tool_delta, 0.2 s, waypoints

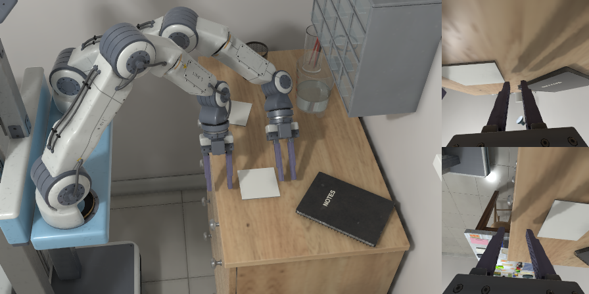R -11 1109 914, 6 90 -44, 99 0 13, 41. L 166 1110 944, 10 64 -76, 99 0 13, 20. Camera 1138, -1 73 69, 100 1 0

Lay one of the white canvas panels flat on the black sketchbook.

R501501501500500500500 L502501500500500500500
